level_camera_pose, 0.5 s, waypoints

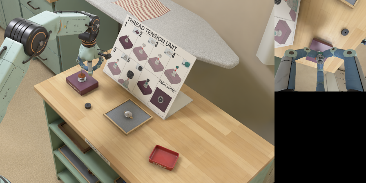R -156 1025 1227, 1 100 0, -82 1 -58, 17, tips 0 -17 131, 15 8 131, -14 9 131. Camera 1136, 3 68 73, 100 -5 0
R461756557501600500418501442017t500500500i500500500m500500500

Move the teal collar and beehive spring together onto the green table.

R478769545501600500417501445003t500502499i494497497m505497497
